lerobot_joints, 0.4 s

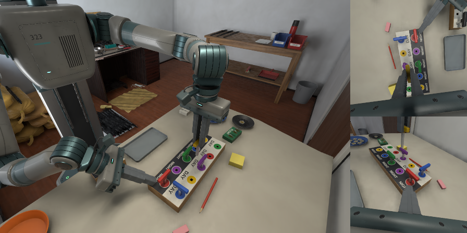R joints 29 14 -29 104 -138 72 -14, 674 6 832, 47 62 -63, 80 -61 0, 0. L joints 83 23 -73 69 -101 101 -38, 735 164 949, -1 0 -100, -99 -13 1, 11. Torso joints 679. Camera 964 -175 1343, -57 57 -59, 70 71 1
{"right_j1.pos": 29.4, "right_j2.pos": 13.5, "right_j3.pos": -29.2, "right_j4.pos": 104.4, "right_j5.pos": -138.4, "right_j6.pos": 72.2, "right_j7.pos": -13.7, "right_grip.pos": 0, "left_j1.pos": 82.9, "left_j2.pos": 22.6, "left_j3.pos": -73.0, "left_j4.pos": 69.4, "left_j5.pos": -101.0, "left_j6.pos": 101.0, "left_j7.pos": -37.7, "left_grip.pos": 8, "t1.pos": 679.4}

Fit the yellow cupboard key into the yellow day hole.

{"right_j1.pos": 29.4, "right_j2.pos": 13.5, "right_j3.pos": -29.5, "right_j4.pos": 103.9, "right_j5.pos": -138.6, "right_j6.pos": 72.5, "right_j7.pos": -13.7, "right_grip.pos": 0, "left_j1.pos": 81.0, "left_j2.pos": 14.7, "left_j3.pos": -75.1, "left_j4.pos": 59.4, "left_j5.pos": -103.9, "left_j6.pos": 96.0, "left_j7.pos": -39.8, "left_grip.pos": 0, "t1.pos": 679.0}
